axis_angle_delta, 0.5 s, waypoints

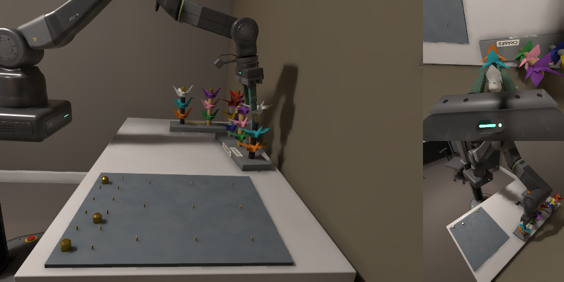R 806 -95 208, 20 3 -98, -16 99 0, 35. Base. Camera 598 -1026 381, 9 95 -31, 99 -7 7

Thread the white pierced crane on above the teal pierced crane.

position: 0.0 0.0 -2.8; rotation: 0.05 -0.13 -0.99 0.5; gripper: 3.5
base: 0.0 0.0 0.0
